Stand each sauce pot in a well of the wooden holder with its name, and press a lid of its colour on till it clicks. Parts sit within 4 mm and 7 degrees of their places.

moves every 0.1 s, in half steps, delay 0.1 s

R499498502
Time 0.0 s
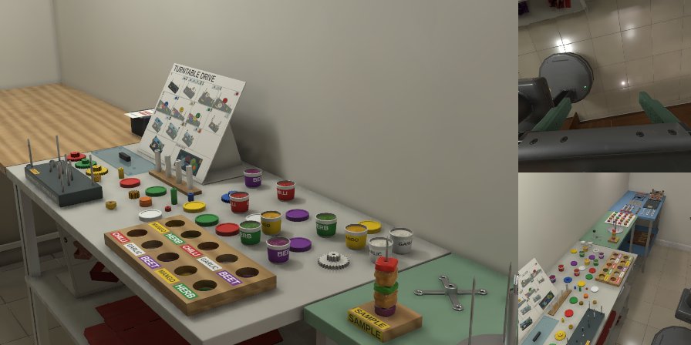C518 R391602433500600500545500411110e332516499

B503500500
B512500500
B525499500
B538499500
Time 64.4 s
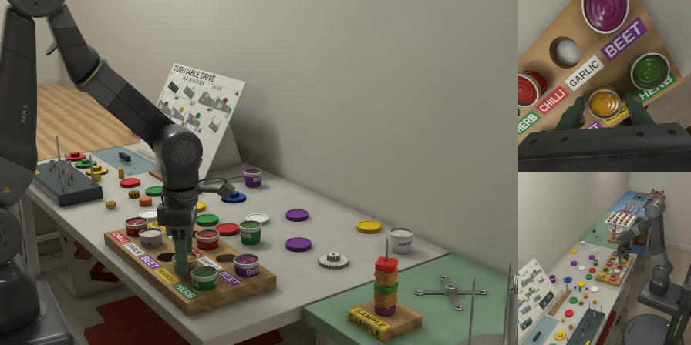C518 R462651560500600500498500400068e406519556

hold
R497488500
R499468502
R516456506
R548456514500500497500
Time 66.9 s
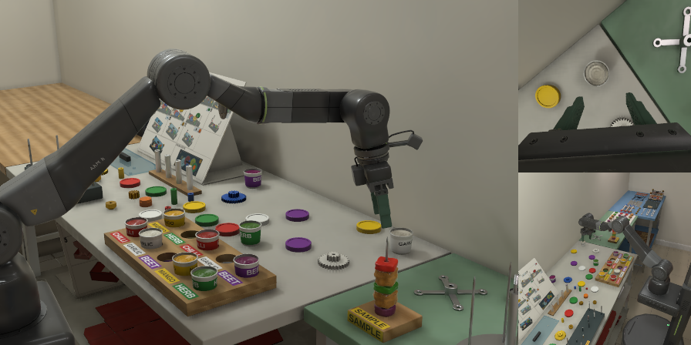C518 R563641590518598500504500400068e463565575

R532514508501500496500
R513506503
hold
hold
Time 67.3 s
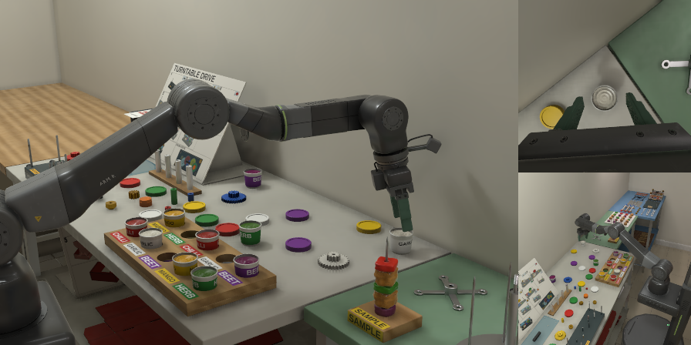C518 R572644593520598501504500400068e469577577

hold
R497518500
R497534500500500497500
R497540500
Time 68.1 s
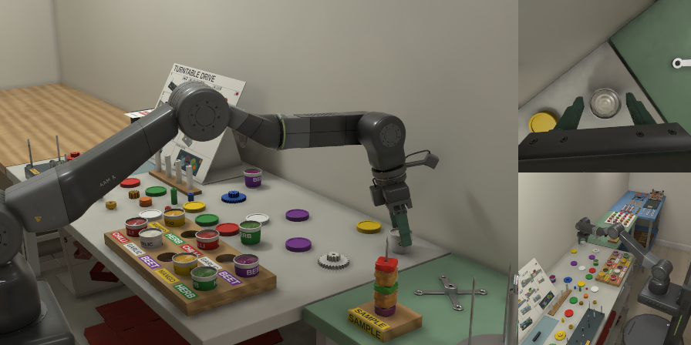C518 R572653593522598501504500400068e469578577

hold
R498498499
hold
R498498499500500500477
R497498500
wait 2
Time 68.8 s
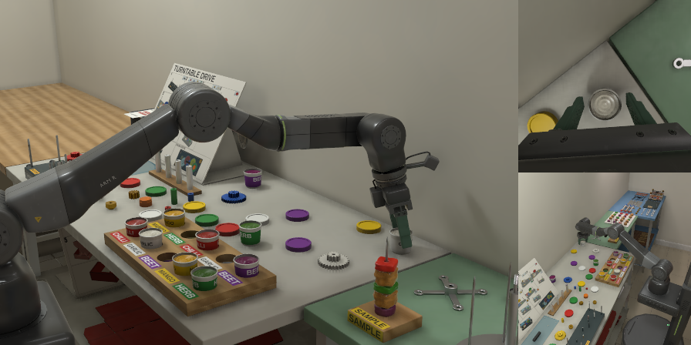C518 R572654593522598500504500400068e469579577

hold
hold
R498494499
R497474500
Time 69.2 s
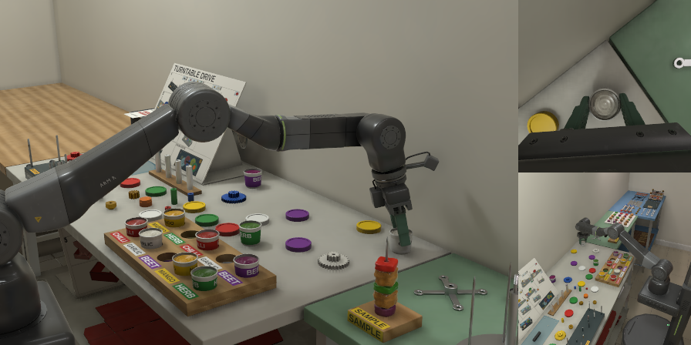C518 R572654593521598500504500400047e469579578

R493450499
R477426496
R456416490500502500500
R426430483
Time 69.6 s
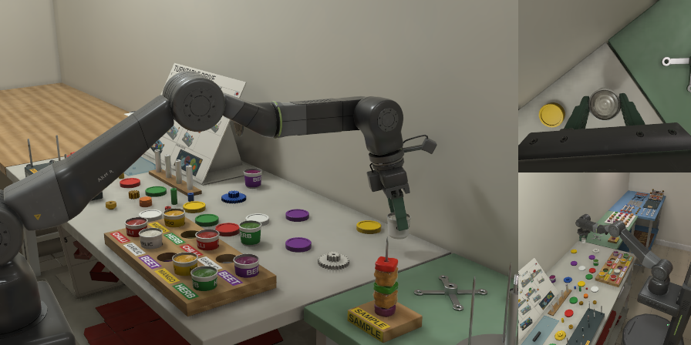C518 R569642593522598501504500400047e467573577

R403458476500502500500
R390480476
R387492476500504500500
R387498476
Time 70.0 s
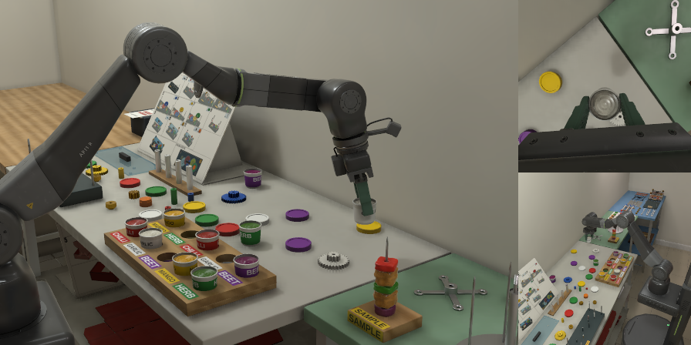C518 R549634588522598500502500400047e452550572

R387498474500502503500
R387498474500502503500
R388500475
R387500476500504500500
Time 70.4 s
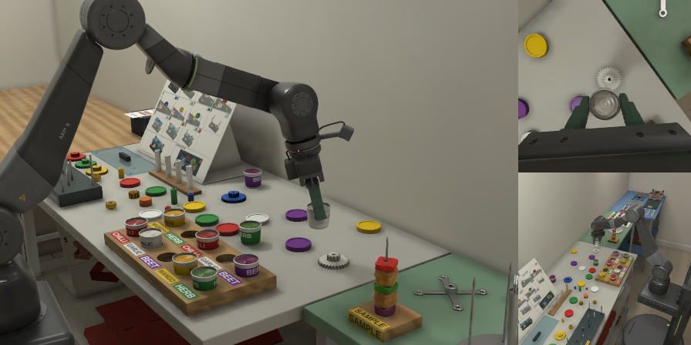C518 R525634582522598500500500400047e435534568

R388498475
R388496475499502502500
R388500475499504502500
R390508476
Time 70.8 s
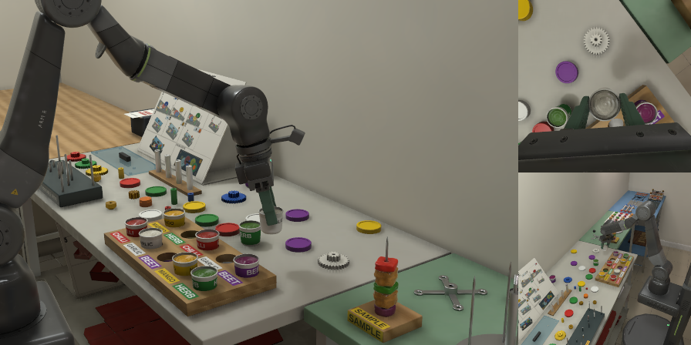C518 R501634577522598499498500400047e417524562

R400516477
R427528481502502501500
R456536490
R481526497
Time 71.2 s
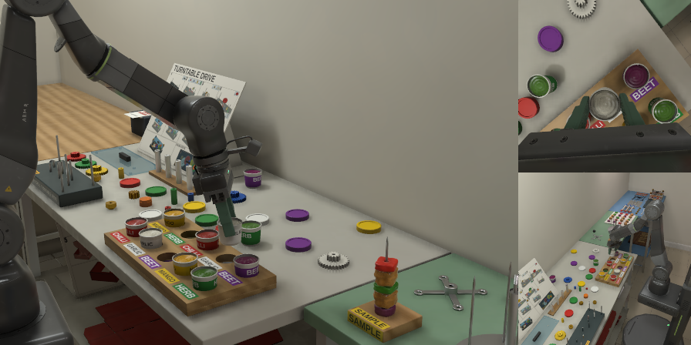C518 R483639573522598500496501400047e405519558

R494510501499500502500
hold
hold
hold
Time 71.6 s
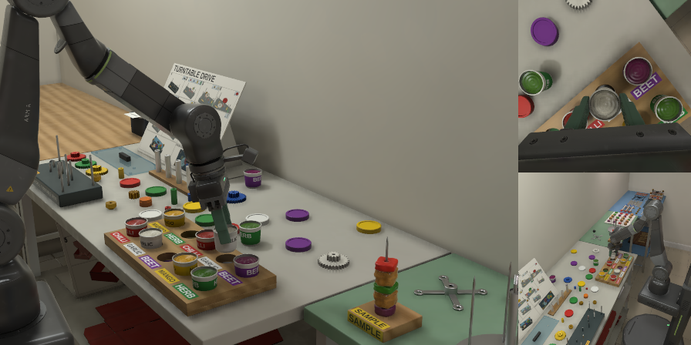C518 R482642573521598499496500400047e406519559

hold
R500516500
R500534500
R500538500
R498530499
R498520499
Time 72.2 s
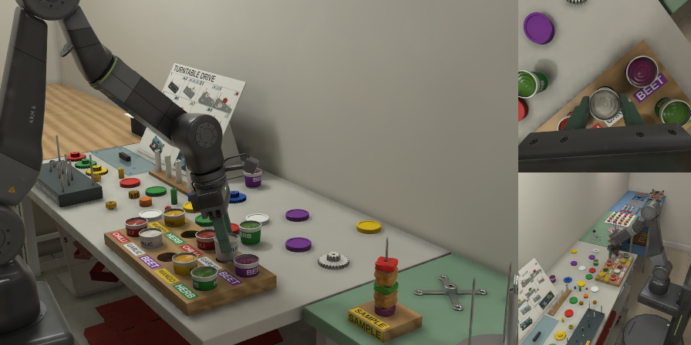C518 R482647573521598499496500400047e410521561

R498512499
R498504499
hold
hold
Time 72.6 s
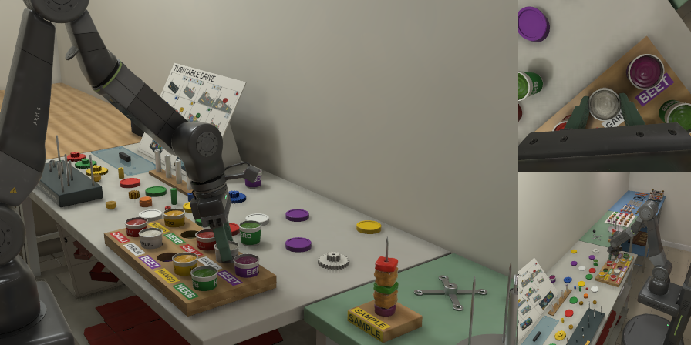C518 R482651573521598499496500400047e412522562

R498500499500500500521
hold
hold
hold
R499498502
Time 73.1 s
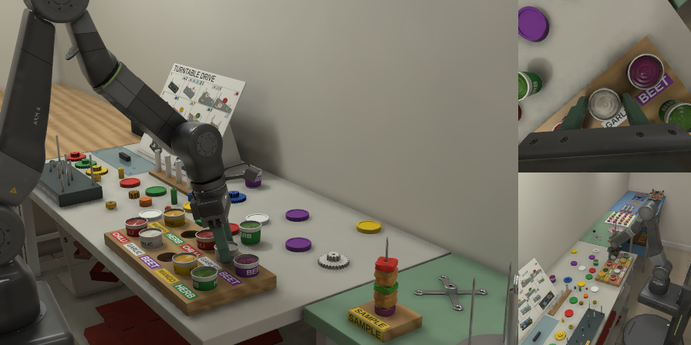C518 R482651573521598499496500400067e413522562

hold
R499486502
R499462502
R503452515500492503500
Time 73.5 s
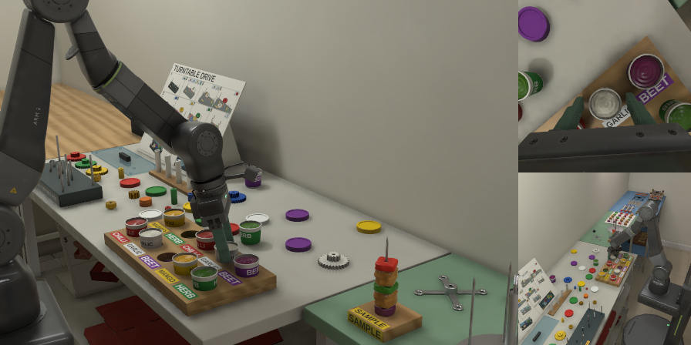C518 R482650573521598499496500400068e412521562

R511458540499478507500
R518474559500466510500
R521486569498462512500
R522494570498462512500
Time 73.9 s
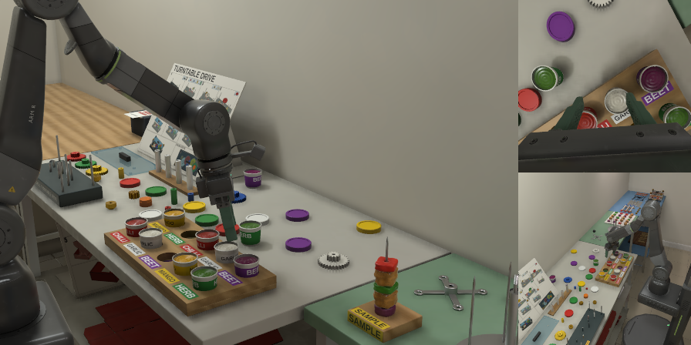C518 R484641581517599502510500401068e409520562

R519498571497464513500
R521502569495464512500
R521504569495464512500
R519510562497466510500
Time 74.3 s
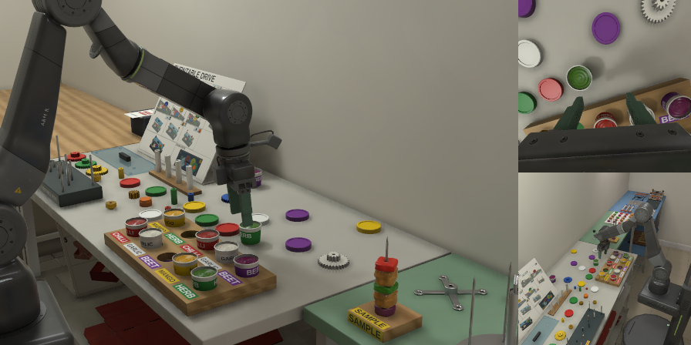C518 R489641596507600502537499407068e416525570

R516520550496470507500
R510520532498480506500
hold
R499500502500498500500
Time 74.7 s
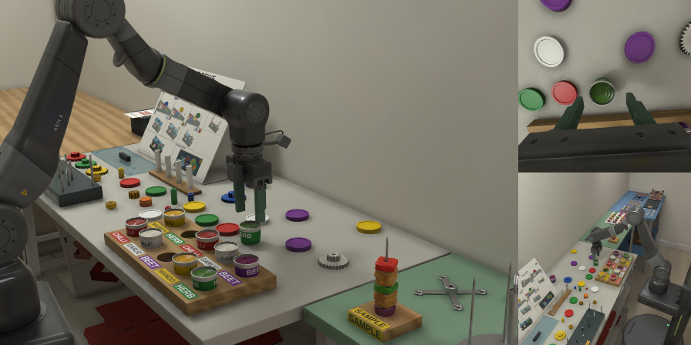C518 R493645607500600500556500417068e424531578

hold
hold
R496516499
R494534501501500498500
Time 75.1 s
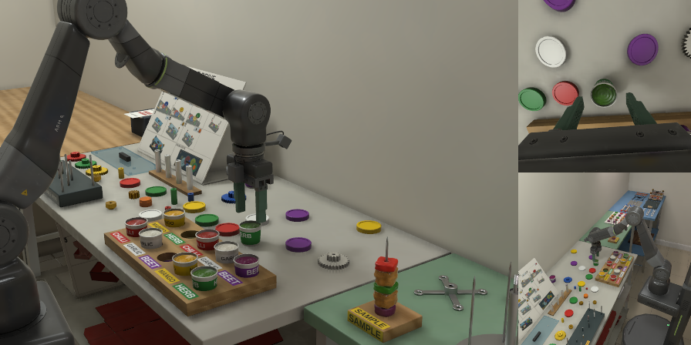C518 R493645607500600500557500418068e424531578

R497538500
R498530499
R497520497
R498512499
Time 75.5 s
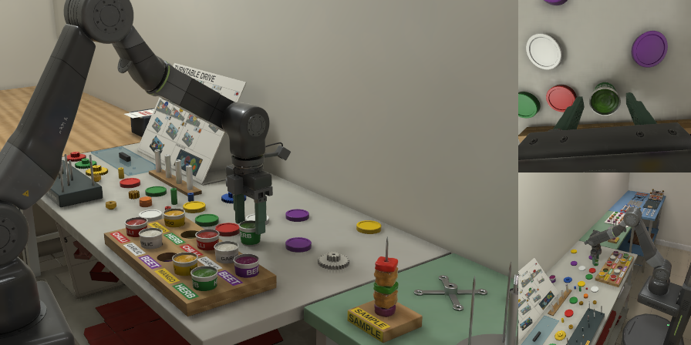C518 R492652607501600500557500418068e426533580

hold
hold
hold
R498500499500500500477
hold
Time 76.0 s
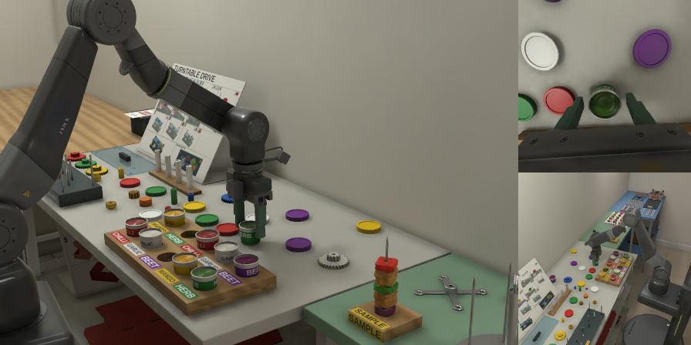C518 R492654607501600500557500418068e427534581

R498498499
hold
hold
hold
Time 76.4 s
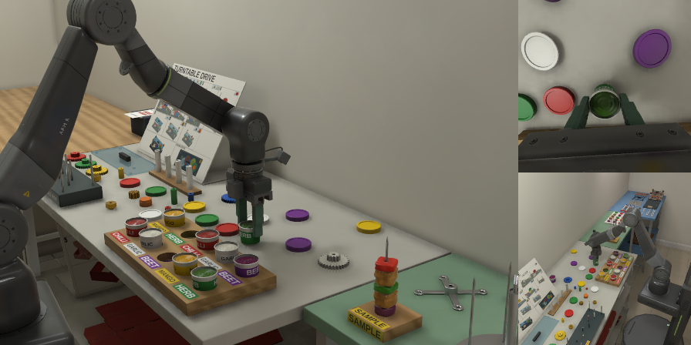C518 R492654607501600500557500418047e427534581

R498496499
R498476499
R497454497
R487434497500492500500
R471424497500482500500
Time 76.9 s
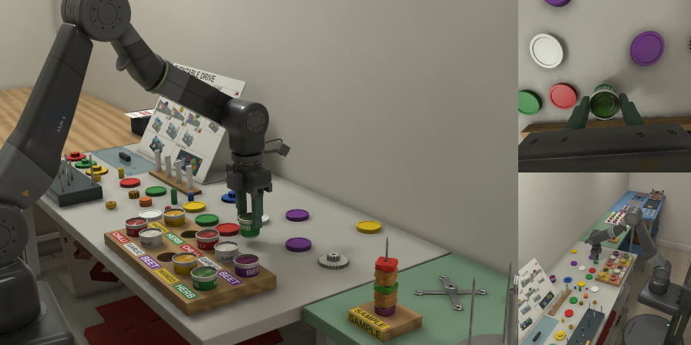C518 R492647607501600500558500418047e425532579

R451432496500472500500
R433452493500466500500
R420476493502464501500
R413492492502464501500
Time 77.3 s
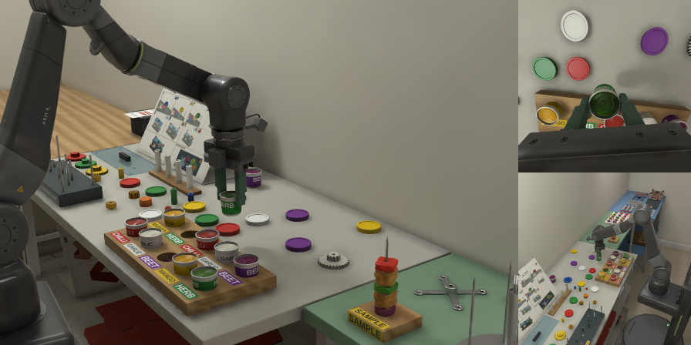C518 R480635606501600500574500432047e413525573

R414506494500464500500
R420518493500466500500
R441530493500474500500
R465536495500482500500
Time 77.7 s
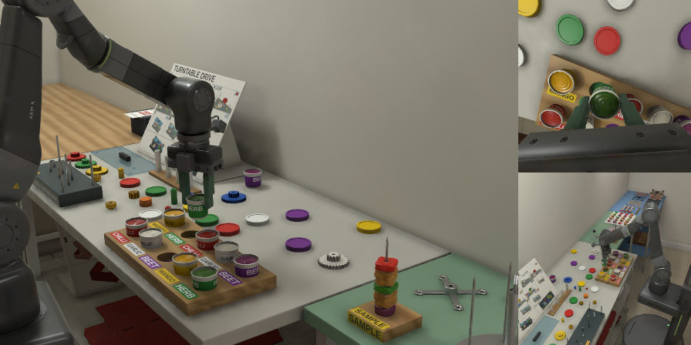C518 R463638605501600501588500453047e402520568

R486526498500490503500
hold
R498498499500500500500
hold
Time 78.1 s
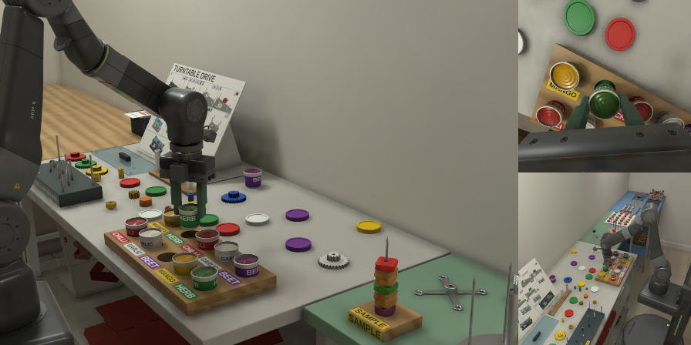C518 R460642605500600501591501459047e402520570

hold
R500518497
R500534497
R501536498
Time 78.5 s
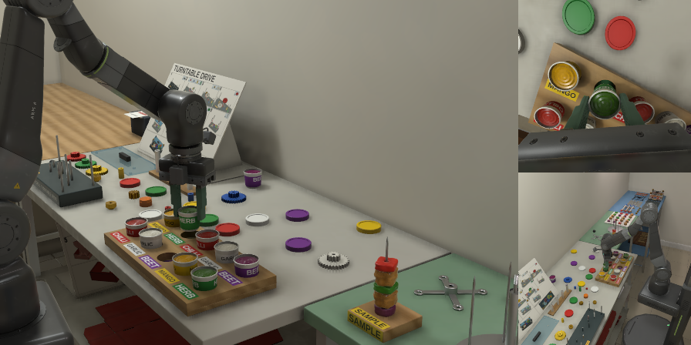C518 R460645605500600501591500459047e403520570

R500528500
R498520499
R498512499
hold
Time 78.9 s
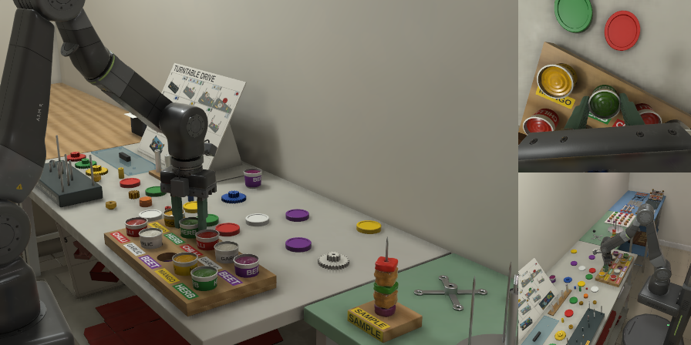C518 R460650605500600501591500459047e406522574

R498500499
hold
hold
R498500499500500500521
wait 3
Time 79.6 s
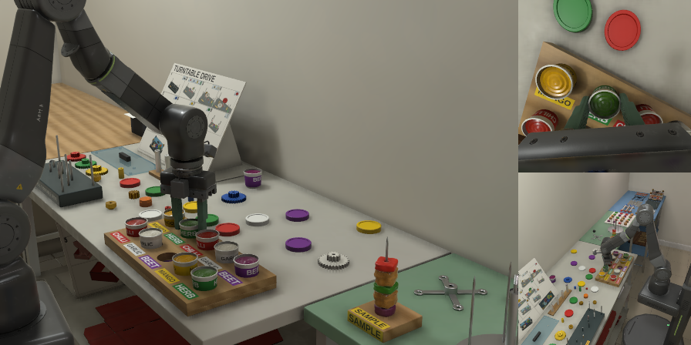C518 R460651605500600501591500459048e407523574

hold
hold
R498486499
R498466499
R504448514501498498500
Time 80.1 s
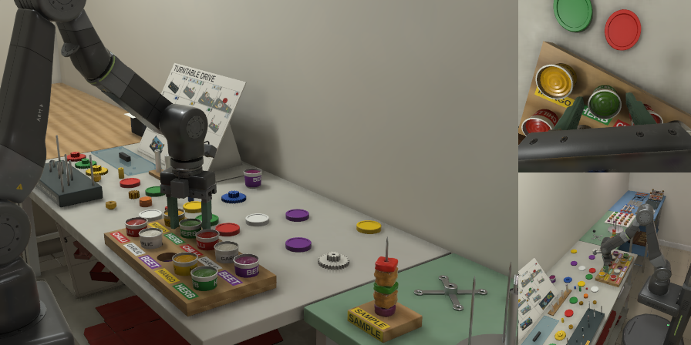C518 R460650605500600501591500459068e406522574

R514438540501496498500
R523448569503492500500
R531472588503492500500
R533490598504492498500
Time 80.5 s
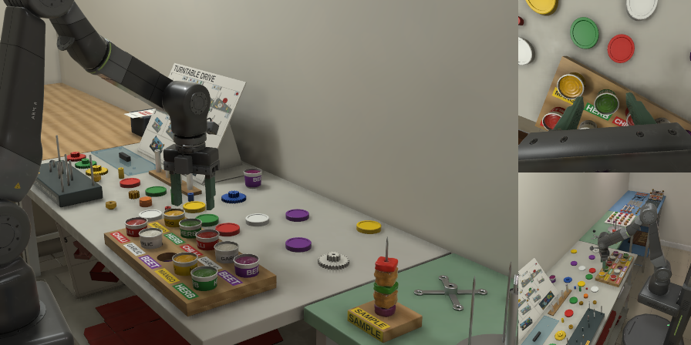C518 R463638613501600502592500462068e403521572

R534496603504490498500
R532498602504490498500
R535500602504490498500
R533500601506492499500
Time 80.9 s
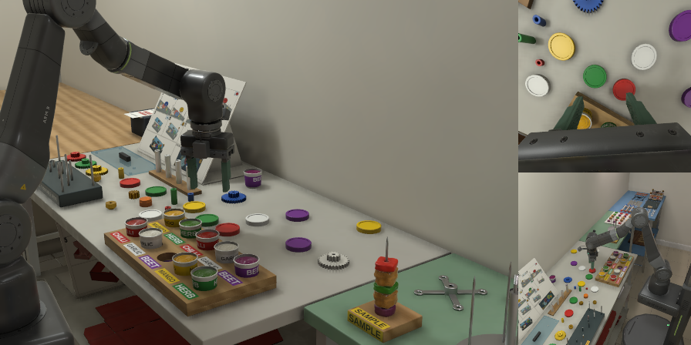C518 R470637635501600504595500468068e409527584

R533500601506492499500
R533498601505490497500
R533498601505490497500
R531498601506492499500
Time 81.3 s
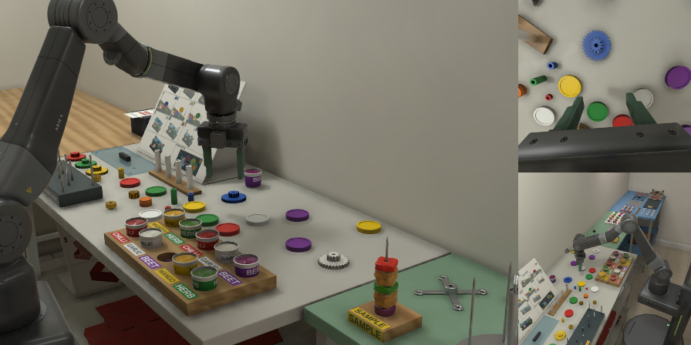C518 R478638657502600507597500475068e416537597

R533498601506492499500
R533498601506490499500
R533500601504490498500
R533504598504492498500
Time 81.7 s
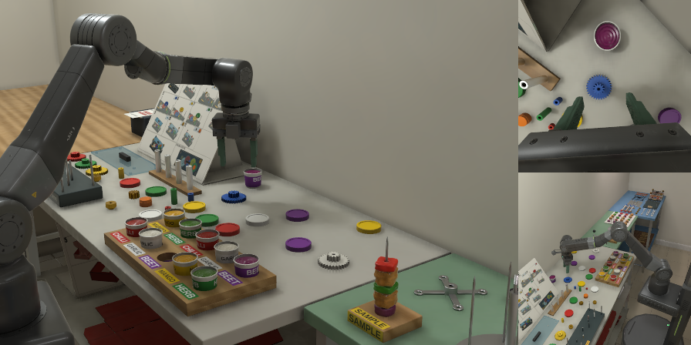C518 R485637679501599510598501482068e422550611

R533512595506492499500
R525522576506492499500
R516534547504494498500
R508528522
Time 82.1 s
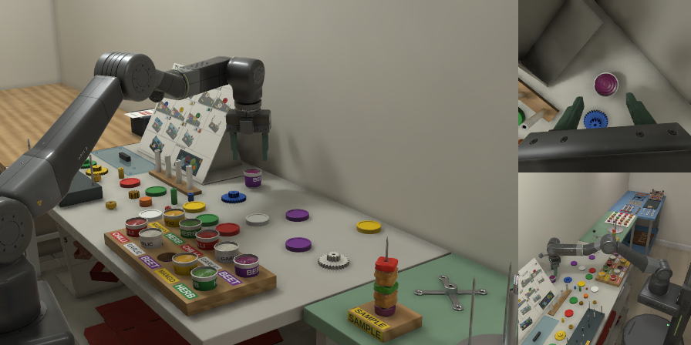C518 R492641699501599512599501488068e428572624

R502512507
hold
hold
hold
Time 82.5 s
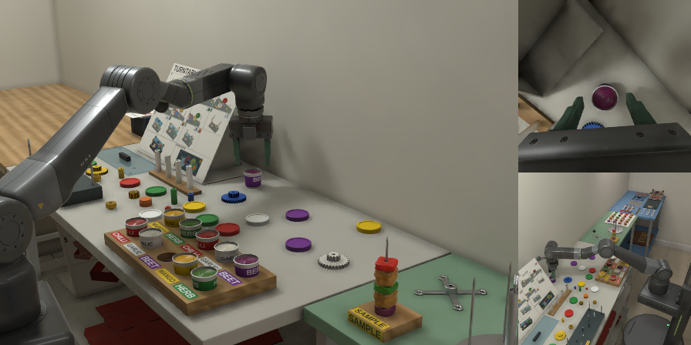C518 R493645703501599513599500489068e429577627

hold
hold
R499496494
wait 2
R500498497
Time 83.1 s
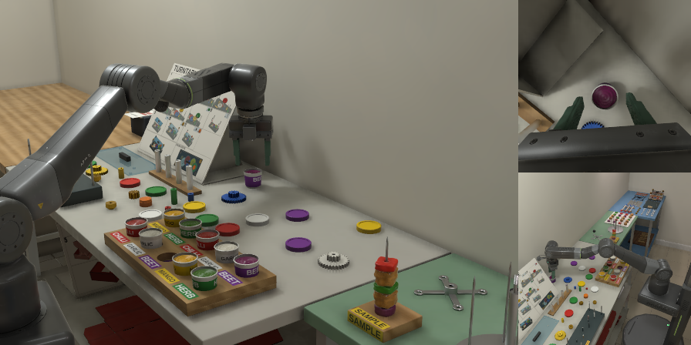C518 R493645702501599513599500489068e429576626

hold
R500502497
R497516497
R497532497503500500500
R498534496
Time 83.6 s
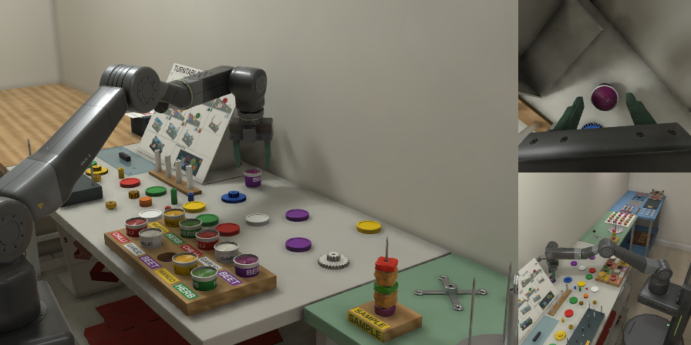C518 R493647702502599514599500489068e429577626

R500528497
R500520497
R498512499
hold
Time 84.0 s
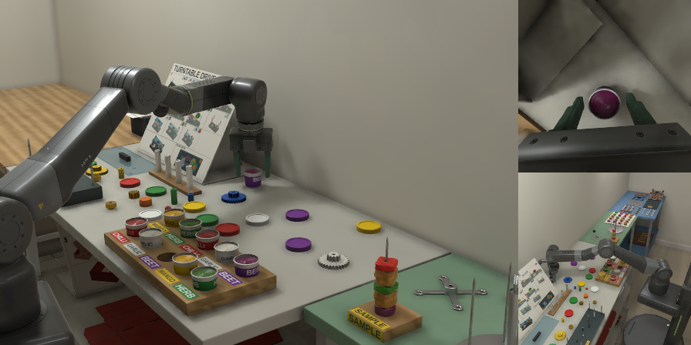C518 R493653702502599514599500489068e429578627

hold
hold
R500498497500500500477
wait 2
R498498496
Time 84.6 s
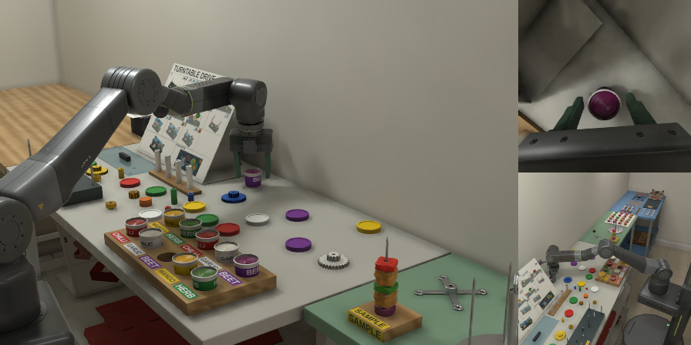C518 R493654702502599514599500489068e430578627

hold
hold
hold
hold
hold
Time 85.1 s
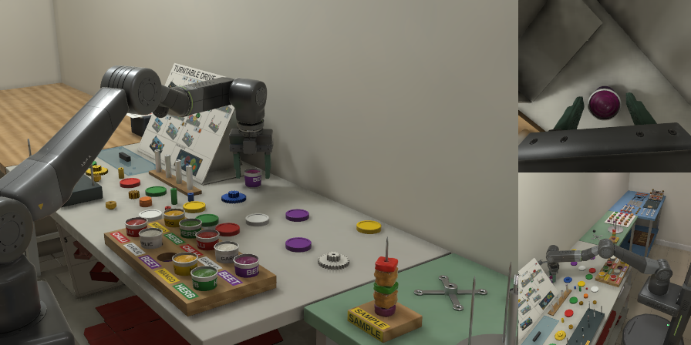C518 R493654702502599514599500489068e430578627

hold
R498486499
R498466499
R496440489
